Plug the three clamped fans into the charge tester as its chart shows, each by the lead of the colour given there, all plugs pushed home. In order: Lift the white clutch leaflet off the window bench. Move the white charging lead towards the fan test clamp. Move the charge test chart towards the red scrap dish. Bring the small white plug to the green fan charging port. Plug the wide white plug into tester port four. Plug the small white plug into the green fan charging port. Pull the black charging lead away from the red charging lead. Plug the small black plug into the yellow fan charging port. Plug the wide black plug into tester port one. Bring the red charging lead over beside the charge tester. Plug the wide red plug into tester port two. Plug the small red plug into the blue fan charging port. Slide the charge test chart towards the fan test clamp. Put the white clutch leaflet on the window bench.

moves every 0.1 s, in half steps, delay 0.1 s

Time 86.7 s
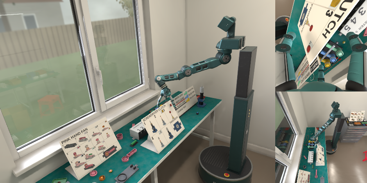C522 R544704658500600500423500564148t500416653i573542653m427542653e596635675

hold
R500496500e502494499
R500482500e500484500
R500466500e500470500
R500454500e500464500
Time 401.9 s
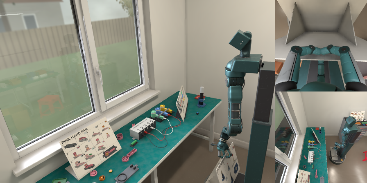C522 R659814593519597484593487534000t500494636i505503637m489506636e655714558

R500448500e498456492
R500454500e500458496
R500458500e499458498
R500458500e499458498
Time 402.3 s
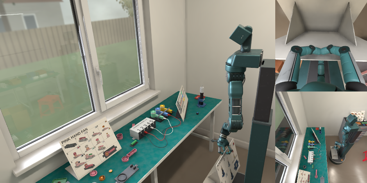C522 R659805593519597484593487534000t500494636i505503637m489506636e655705557

R500460500e500460500
R500460500e500460500
R500462500e500460500
R500460500e500460500
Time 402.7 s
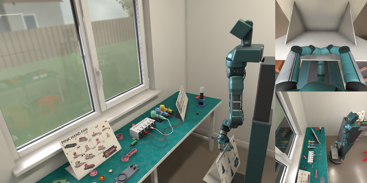C522 R659796593519597484593487534000t500494636i505503637m489506636e655696557

R500458500e499460498
R500458500e499460498
R500460500e500460500
R500460500e500460500
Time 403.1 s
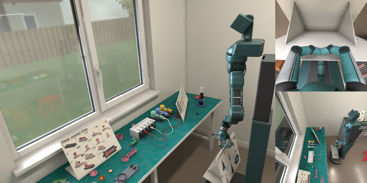C522 R659786593519597484593487534000t500494636i505503637m489506636e655688557

R500462500e500460500
R500460500e500460500
R500460500e500460500
R500468500e500462504
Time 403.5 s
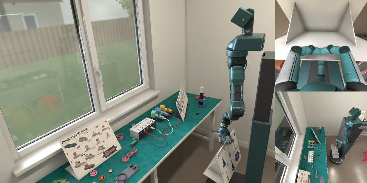C522 R659778593519597484593487534000t500494636i505503637m489506636e655679557

R500480500e501470506
hold
hold
hold
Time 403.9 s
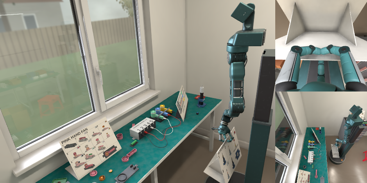C522 R659773593519597484593487534000t500494636i505503637m489506636e655673558

hold
R498496501500502500500
R489496509
R473496517500502500500
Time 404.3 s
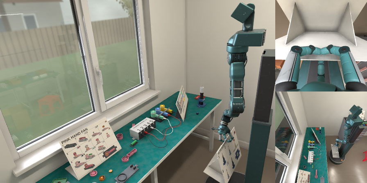C522 R659773593519597484593487534000t500494636i505503637m489506636e655673558

R451494532501504502500
R431488541502504503500
R419478536
R413466525
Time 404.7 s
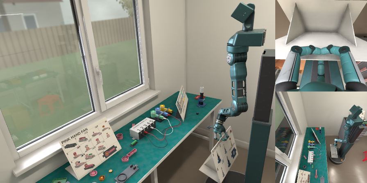C522 R649772599518597484594487532000t500494636i505503637m489506636e662674562

R414452509499496503500
R415440495498492501500
R415434488500492500500
R420432483498492501500
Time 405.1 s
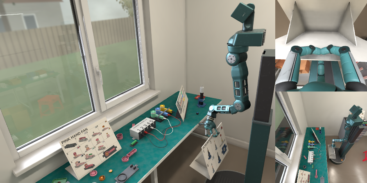C522 R633765602518597484593488534000t500494636i505503637m489506636e670675568

R428428478498492501500
R441422471
R458416462
R472410454
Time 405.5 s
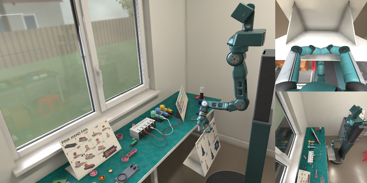C522 R616750598520597486591487540000t500494636i505503637m489506636e672675573

R479410450
R480408447498502501500
R479408450501504502500
R477410451
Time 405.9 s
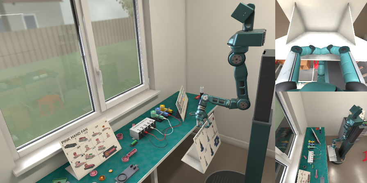C522 R610728586519597486591488539000t500494636i505503637m489506636e675675576

R473414456498502501500
R467422466498504501500
R455438489
R440454508500502500500
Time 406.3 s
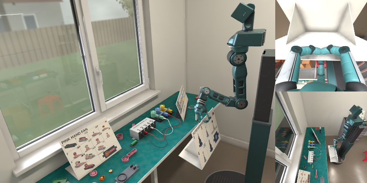C522 R605712577517598486592489538000t500494636i505503637m489506636e670676581

R428466526
R424474536500502500500
R423476538501502502500
R424474536
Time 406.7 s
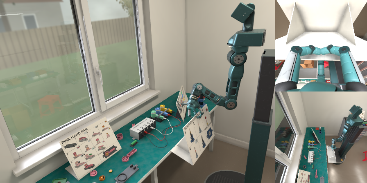C522 R589702581517598486593489536000t500494636i505503637m489506636e652676584

R424474536501502502500
R424474536
R424474536
R422474537502502503500
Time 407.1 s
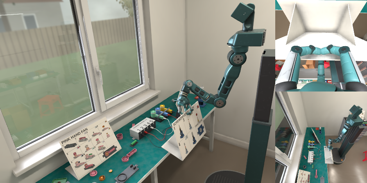C522 R574697588516598486593489535000t500494636i505503637m489506636e634673589

R425476537
R428478535
R440484531
R451492527501502502500
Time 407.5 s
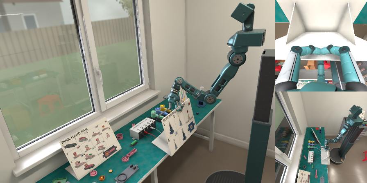C522 R556692597515598487594490534000t500494636i505503637m489506636e619666594

R464502522
R474510519
R478512519
R479514521
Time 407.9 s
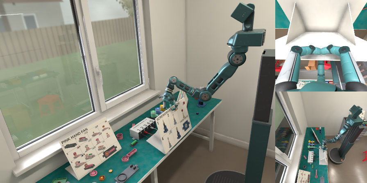C522 R547693602515598487594490533000t500494636i505503637m489506636e612661597

R478514519
R478514519
R478514519
R477514520
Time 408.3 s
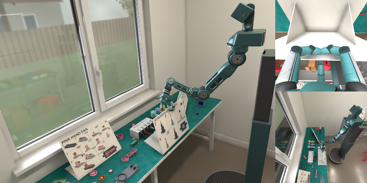C522 R542696606515598487594490533000t500494636i505503637m489506636e610659599

R474514524
R470512528
R468514529
R466514530
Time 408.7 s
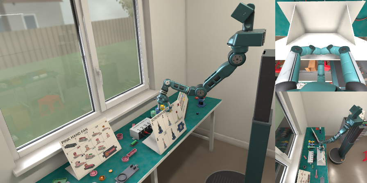C522 R536700611515598487594490533000t500494636i505503637m489506636e605654602

R467514527
R472514524
R482512517
R489508509
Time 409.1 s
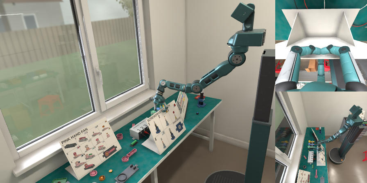C522 R529703617515598487594490533000t500494636i505503637m489507636e599647606

R493506504
R498504501
hold
hold
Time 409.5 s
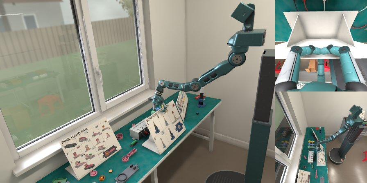C522 R528704619515598487594491533001t500494636i505503637m489507635e597644608

R500498500500500500500
hold
R497500499
hold
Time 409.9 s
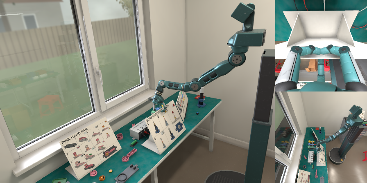C522 R528703619515598486594490533001t500494636i505503637m489507636e597644608

R500498500500500500500
hold
hold
Rt500511490
R500502500t500509490i485491484m515491487
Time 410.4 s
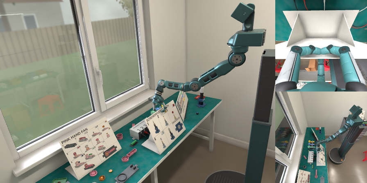C522 R528703619515598486594490533000t500494636i505503637m489507636e597644608

R500504500503500501500t500501495i494497491m508495493
R499504498504500503500t500486499i510506498m496502499
R499504498t500477502i521512500m488507501
Rt500477504i522513502m486508503
Rt500487502i515509502
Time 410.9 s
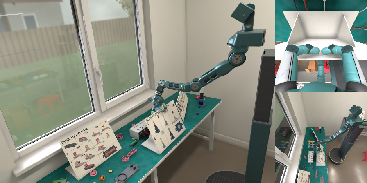C522 R528704619514598487594491533016t500482635i512507635m486508634e597645607

Rt500497500i506503501m495503501
Rt500501499i501500500
Ri499499500
hold
Rt500501500
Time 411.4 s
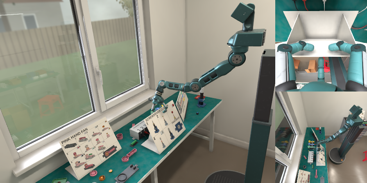C522 R528704619514598487594491533043t500470637i526515637m475514637e597645607

hold
Rt500501500i499499500
R498500501t500501500
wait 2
R499498503
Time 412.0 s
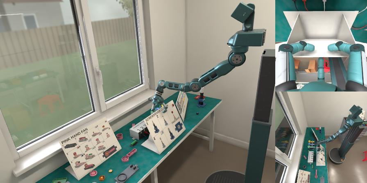C522 R528704619514598487594491533041t500472637i525514636m475514637e597645607

R496492505
R492484507
R486472512
R485462515
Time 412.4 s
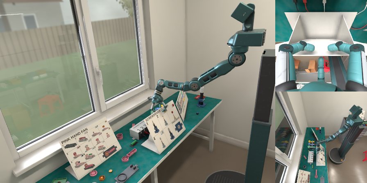C522 R527702620514598487594491533041t500472637i525514636m475514637e596643608

R486454512504500503500
R491450509509500509500
R499446503514500517500
R510446497519500522500
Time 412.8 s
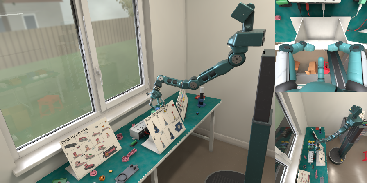C522 R523691623509599492594494533041t500472637i525514636m475514637e595641609

R516444491523498524500
R517446490524498526500
R518450492524498526500
R515454494522500522500
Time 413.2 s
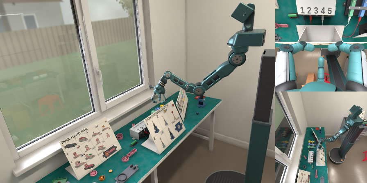C522 R526680622490599509594507534041t500472637i525514636m475514637e603652603

R510466494516500516500
R507478496509500511500
hold
hold
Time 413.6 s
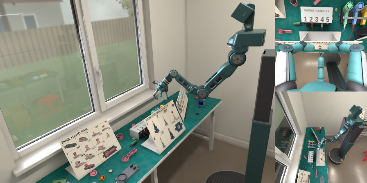C522 R528673621478596518593514535041t500472637i525514636m475514637e608658599

R498500501502500499500
hold
hold
hold
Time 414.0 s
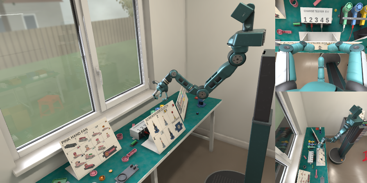C522 R528673621479596519593513535041t500472637i525514636m475514637e608658599

hold
hold
hold
hold
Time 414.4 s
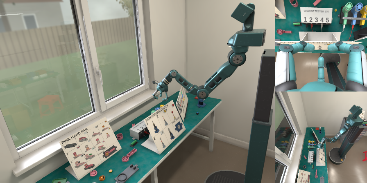C522 R528673621479596519593513535041t500472637i525514636m475514637e608658599

hold
hold
hold
hold
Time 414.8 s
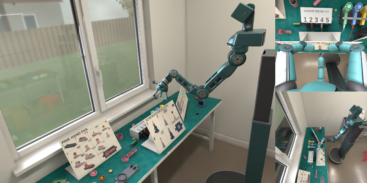C522 R528673621479596519593513535041t500472637i525514636m475514637e608658599

done
